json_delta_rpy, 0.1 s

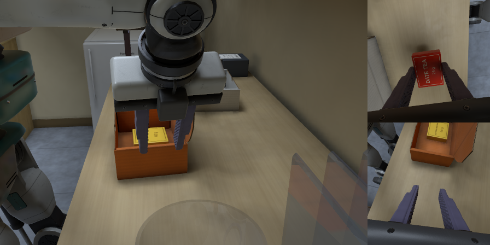R 482 -316 164, -9 52 -85, 98 18 0, 44. L 400 250 134, 0 12 -99, -100 -8 0, 55. Base. Camera 503 -768 401, 3 91 -41, 100 -3 0

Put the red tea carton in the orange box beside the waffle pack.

{"left": {"position": {"x": -0.6, "y": -28.0, "z": -0.9}, "rotation": {"roll": 0.4, "pitch": -0.2, "yaw": 0.6}, "grip": 0.41}}
